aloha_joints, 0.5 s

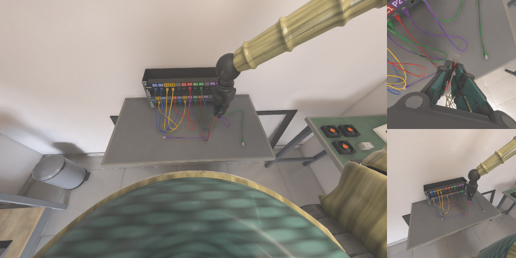R joints 143 29 31 129 -66 -48 115, 570 -154 193, 5 -4 -100, -73 -68 -1, 11. Torso joints 736. Base. Head -3 54. Camera 122 -5 675, 59 -3 -81, -5 -100 0
[2.502, 0.508, 0.548, 2.255, -1.157, -0.836, 2.000, 0.10, 0.736, 0.000, 0.000, 0.000, -0.048, 0.940]

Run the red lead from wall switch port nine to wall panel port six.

[2.368, 0.326, 0.732, 2.077, -1.174, -0.865, 1.739, 0.00, 0.736, 0.000, 0.000, 0.000, -0.048, 0.939]
